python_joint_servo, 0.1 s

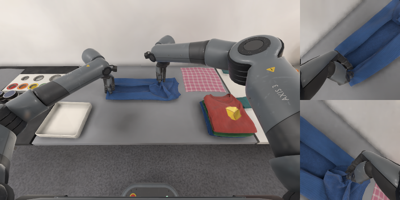R joints 95 29 -104 62 102 -60 49, 687 -56 837, -41 -1 -91, 91 0 -41, 0, tips 14 42 123, 24 49 124, 6 53 125, -13 48 121. L joints 50 54 -50 94 62 -82 44, 612 227 816, -40 0 -92, -92 0 40, 0, tips 19 -45 121, 25 -60 125, 6 -54 123, -13 -51 121. Torso joints 569. Base. Head 0 50. Camera 128 0 1320, 64 0 -77, 0 -100 0
right.servo_j([1.661, 0.505, -1.814, 1.076, 1.783, -1.053, 0.861])
right.gripper.move(0.000)
right.move_thumb(0.014, 0.042, 0.123)
right.move_index(0.024, 0.049, 0.124)
right.move_middle(0.006, 0.053, 0.125)
right.move_ring(-0.013, 0.048, 0.121)
left.servo_j([0.865, 0.946, -0.868, 1.634, 1.089, -1.427, 0.764])
left.gripper.move(0.000)
left.move_thumb(0.019, -0.045, 0.121)
left.move_index(0.025, -0.060, 0.125)
left.move_middle(0.006, -0.054, 0.123)
left.move_ring(-0.013, -0.051, 0.121)
torso.move(0.569)
base.move(0.000, 0.000, 0.000)
head.move(0.001, 0.873)

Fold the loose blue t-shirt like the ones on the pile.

right.servo_j([1.629, 0.455, -1.798, 0.981, 1.790, -1.067, 0.814])
right.move_thumb(0.022, 0.077, 0.105)
right.move_index(0.022, 0.029, 0.114)
right.move_middle(0.006, 0.041, 0.118)
left.servo_j([0.877, 0.929, -0.873, 1.602, 1.100, -1.437, 0.749])
left.move_thumb(0.022, -0.071, 0.107)
left.move_index(0.023, -0.037, 0.115)
left.move_middle(0.006, -0.047, 0.119)
head.move(0.001, 0.871)
